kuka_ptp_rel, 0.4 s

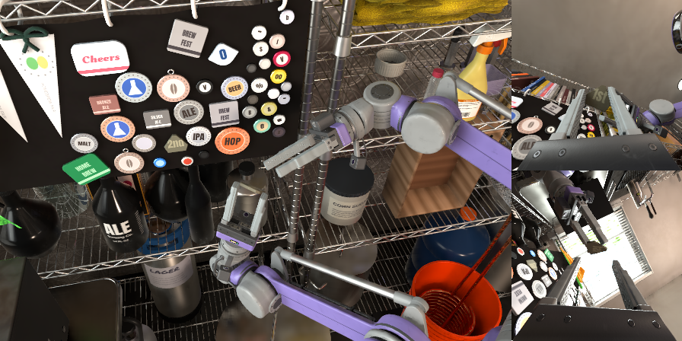R joints 8 2 74 78 69 -55, 530 -26 1392, 45 86 -23, -67 50 54, 61. L joints -11 42 115 -8 -102 -116, 551 34 1359, -16 -9 98, -96 -22 -18, 43. Torso joints 331. Camera 255 459 1945, 39 -59 -71, -83 -55 0

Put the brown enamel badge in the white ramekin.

R: PTP_REL {A1 -5.06, A2 0.65, A3 3.89, A4 -0.47, A5 -4.93, A6 1.21}
L: GRIP(33.4)
